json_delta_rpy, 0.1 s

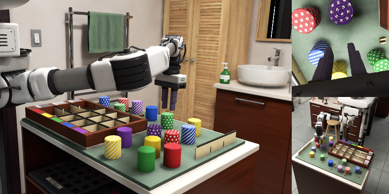R 742 -159 142, -2 1 -100, 0 100 1, 26. Base. Camera -63 -834 405, 70 69 -22, 71 -71 3

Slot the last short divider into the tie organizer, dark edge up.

{"arm": {"position": {"x": 8.4, "y": -23.4, "z": 0.5}}}
